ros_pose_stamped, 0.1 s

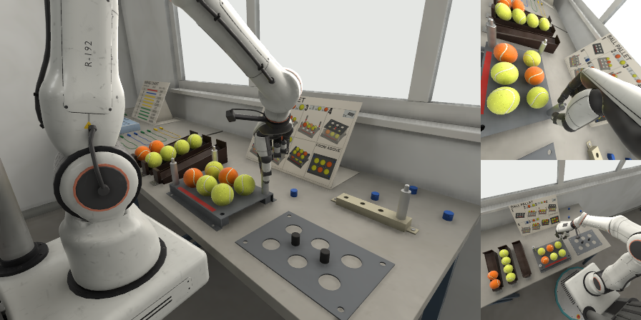R 510 0 97, 0 0 -100, 72 69 0, 14, tips 21 42 176, 22 92 178, 9 63 91, -14 60 83, -32 58 74. Base. Camera -85 -450 436, 69 63 -37, 66 -75 -4
pose: {position: {x: 0.5100, y: -0.0002, z: 0.0972}, orientation: {x: -0.393, y: -0.920, z: 0.000, w: 0.001}}
gripper: {position: 0.0142}
thumb: {thumb_x: 0.0214, thumb_y: 0.0416, thumb_z: 0.1762}
index: {index_x: 0.0218, index_y: 0.0915, index_z: 0.1779}
middle: {middle_x: 0.0089, middle_y: 0.0626, middle_z: 0.0913}
ring: {ring_x: -0.0139, ring_y: 0.0605, ring_z: 0.0834}
little: {little_x: -0.0321, little_y: 0.0582, little_z: 0.0743}
base: {forward: 0.0000, left: 0.0000, turn_left: 0.000}

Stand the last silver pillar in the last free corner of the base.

pose: {position: {x: 0.5107, y: -0.0007, z: 0.1076}, orientation: {x: -0.393, y: -0.920, z: 0.000, w: 0.001}}
gripper: {position: 0.0217}
thumb: {thumb_x: 0.0214, thumb_y: 0.0360, thumb_z: 0.1762}
index: {index_x: 0.0218, index_y: 0.0971, index_z: 0.1779}
middle: {middle_x: 0.0089, middle_y: 0.0619, middle_z: 0.0995}
ring: {ring_x: -0.0135, ring_y: 0.0558, ring_z: 0.0893}
little: {little_x: -0.0309, little_y: 0.0565, little_z: 0.0802}
